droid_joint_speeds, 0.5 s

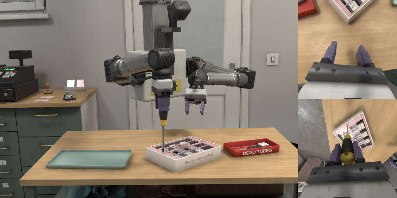R joints 103 39 -92 46 -87 102 117, 663 -436 221, -1 0 -100, -94 33 1, 31. L joints 84 11 -84 108 -124 69 50, 483 -132 126, 42 -49 -76, -76 -65 0, 56. Torso joints 253. Base. Camera 1675 -1148 496, -82 53 -19, 55 84 -3

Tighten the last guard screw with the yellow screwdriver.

[0.00, 0.00, 0.00, 0.01, -0.01, 0.01, 1.62, 0.77, 0.00, 0.00, 0.00, 0.00, 0.00, 0.00, 0.00, 0.41, 0.000, 0.000, 0.000, 0.000]
